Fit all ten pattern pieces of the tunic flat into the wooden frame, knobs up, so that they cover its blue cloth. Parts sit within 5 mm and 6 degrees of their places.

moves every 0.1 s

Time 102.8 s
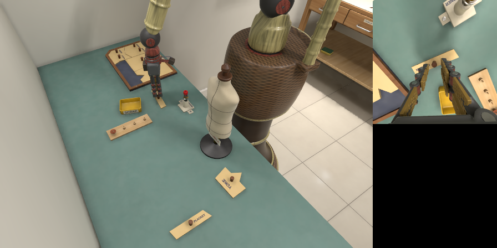C549 R463699478501600500507500400030e509536486

R501505501
R502512502
R502516502500501500500
R501514501500501501477
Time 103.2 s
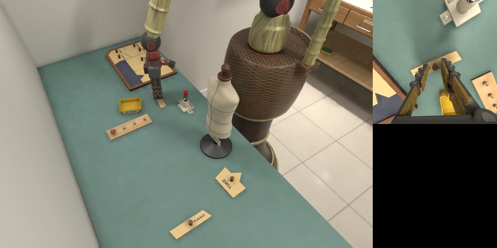C549 R463704479501600500506500400030e507539486

R500508500
R502503500
hold
R501498500
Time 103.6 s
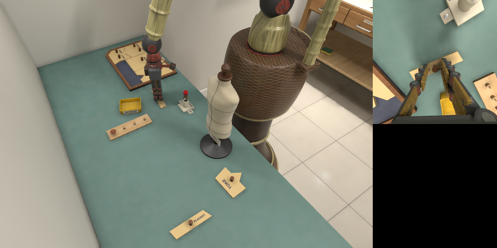C549 R463705479501600500506500400030e506540486

hold
hold
hold
hold
